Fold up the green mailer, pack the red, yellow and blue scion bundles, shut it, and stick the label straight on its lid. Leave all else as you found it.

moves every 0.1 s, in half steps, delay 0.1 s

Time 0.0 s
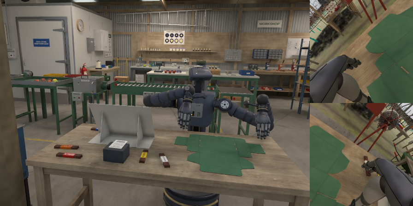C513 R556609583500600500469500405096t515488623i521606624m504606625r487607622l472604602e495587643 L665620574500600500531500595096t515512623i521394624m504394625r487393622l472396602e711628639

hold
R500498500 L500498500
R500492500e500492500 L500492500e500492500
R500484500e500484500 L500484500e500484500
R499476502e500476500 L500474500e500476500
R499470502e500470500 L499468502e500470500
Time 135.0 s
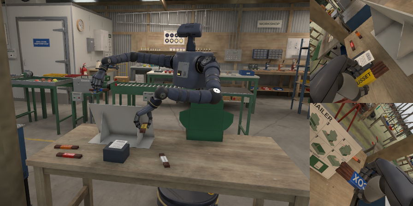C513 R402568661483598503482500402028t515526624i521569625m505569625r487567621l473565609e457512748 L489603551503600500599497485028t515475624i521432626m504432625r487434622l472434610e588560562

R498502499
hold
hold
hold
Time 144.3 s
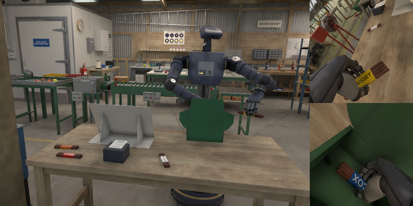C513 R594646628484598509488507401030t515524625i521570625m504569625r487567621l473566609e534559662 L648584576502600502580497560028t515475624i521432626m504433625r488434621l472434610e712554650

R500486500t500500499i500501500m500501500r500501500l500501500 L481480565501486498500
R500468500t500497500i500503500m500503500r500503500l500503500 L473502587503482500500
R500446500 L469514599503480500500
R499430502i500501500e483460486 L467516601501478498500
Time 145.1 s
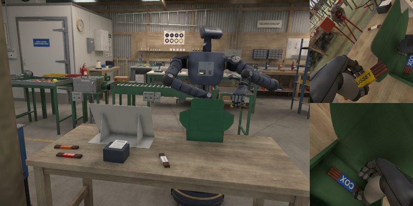C513 R593627629484598507489506401037t515521625i521573625m504573625r487572621l473571609e528549660 L638584609502600503562496579028t515475624i521432626m504433625r488434621l472434610e721557661

R425470557484494494500e415480536 L451532574501478498500
R416476562483494496500t500498500i500502500m500502500l500502500 L446538567501478498500
R414478558483494496500t500499500i500501500r500501500 L442546556503476500500
R416478553483494496500t500498500i500501500m500502500r500502500l500502500e408480566 L439552548503476500500
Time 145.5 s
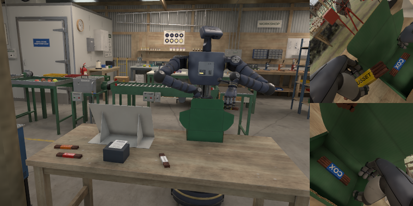C513 R576619641487599494494493400042t515518625i521575625m504575625r487575621l473577609e505544671 L626593627502600505545495589028t515475624i521432625m504433625r488434621l472434610e711570661

R417478545481492495500i500501500e410472576 L435558540501476498500
R418478535481492495500t500498500i500502500m500502500r500502500l500502500e406480599 L430564530501476498500
R415478523482494493500e406490630 L425568523501476498500
R412478512481494495500t500498500i500502500r500502500l500502500e415488648 L425570521501476498500
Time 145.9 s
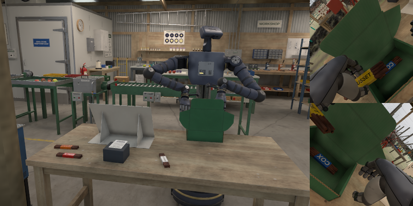C513 R561614649491598480498480402045t515517624i521576625m504577625r487577621l473579609e490541685 L614604635501600506530494595028t515475624i521432626m504433625r488434621l472434610e698580662

R409476496480492496500r500501500e433470642 L425572521501476498500
R410476482478492495500t500498500i500502500m500502500r500502500l500502500 L430566517500478500500
R411476466480492493500 L457542511500486500500
R411476456480492493500t501498500i500502500m500502500r500502500l500502500 L485516503500494500500
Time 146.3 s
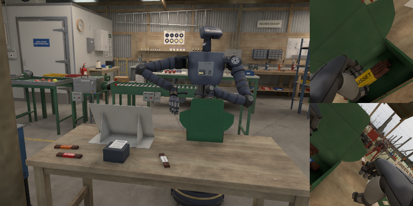C513 R539608648497593464503464407049t514515624i521579625m504579625r487579621l473582609e475533721 L596621640501600507512493599028t515475624i521432626m504433625r488434621l472434610e677590667

R411474451478494495500
R417476456481494495500 Lt501490498m501503498r500502499
R448486475488496495500
R481496492
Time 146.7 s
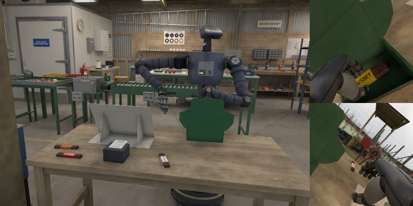C513 R521603638503587451506451413052t515514624i521580625m503580625r487581621l473583609e473528733 L596622640501600507510493599028t515475624i521432625m504433624r488434621l472434610e677590667

hold
Lr500501500
hold
hold
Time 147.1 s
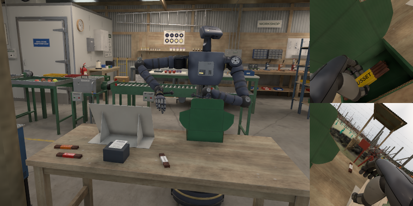C513 R520603637504587450506450414052t515513624i521580625m503580625r487581621l473583609e473528733 L596622640501600507510493599028t516475624i521432625m505433624r488434621l472434610e677590667

R502500501
hold
R503500500
hold
hold
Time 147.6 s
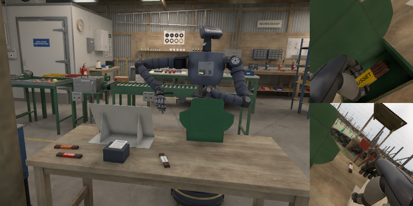C513 R520603637503587450506450413052t515513624i521580625m503580625r487581621l473583609e473528733 L596622640501600507510493599028t516475624i521432626m505433624r488434621l472434610e677590667

hold
L498524493500502500500
L496550486500504500500e509500502
L499566489e510504506
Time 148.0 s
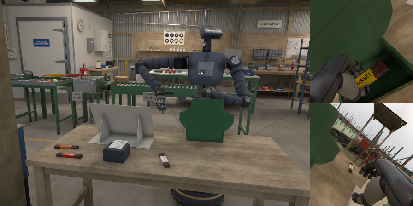C513 R520603638504587450506450414052t515513624i521580625m503580625r487581621l473583609e473529733 L595627638501600508512492599028t516475624i521432626m505433624r488434621l472434610e678590667

L501568493e507508514
L500566500e506510518
L500560503e503508515
L502548501
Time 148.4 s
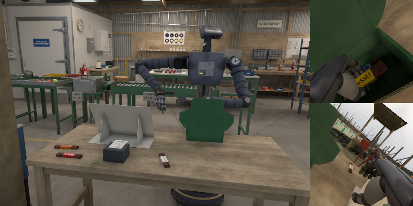C513 R520603637504587450506450414052t515513624i521580625m503580625r487581621l473583609e473529733 L595641638501600508512492599028t516475624i521432626m505433624r488434621l472434610e679592670

L500530500
L500516500
Lt499489498m499501500
hold
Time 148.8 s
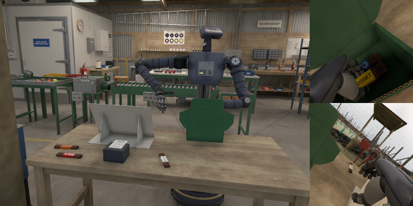C513 R521603638503587450506450414052t515513624i521580625m503580625r487581621l473583609e473529733 L595644637500600506512494599028t515476624i521434625m505434623r488434621l472434610e679593671

hold
L502510507
L502506513
L504508514
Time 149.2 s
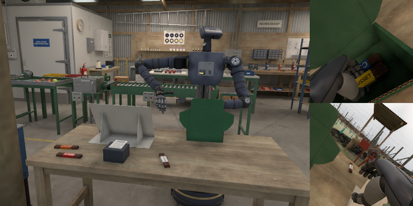C513 R521603638503587450506450414052t515513624i521580625m504580625r487581621l473583609e473529733 L595644638500600506512494599028t514476624i520433625m504433624r488434621l472434610e679593672

L504508511
L500504506
L500506503t502489498
hold
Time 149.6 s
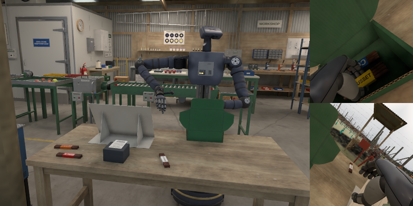C513 R520603638504587450506450414052t515513624i521580625m503580625r487581621l473583609e473529733 L595645640501600506512494599028t514476624i521433625m503433624r488434621l472434610e679593672

hold
hold
hold
Lt500492498i500505498
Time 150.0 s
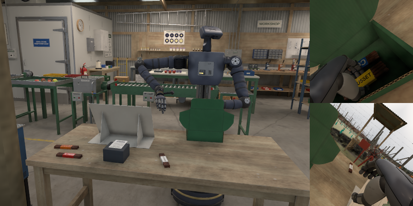C513 R520603638503587450506450414052t515513624i521580625m503580625r487581621l473583609e473529733 L595645640501600506512494599028t515476624i521432625m503433624r488434621l472434610e679593672

Lt500497500i500502500m500501500r500501500
Lt500501500i500499500m500499500r500499500l500499500
Lt500502500i500498500m500497500r500497500l500497500
L502506501t500502500i500497500
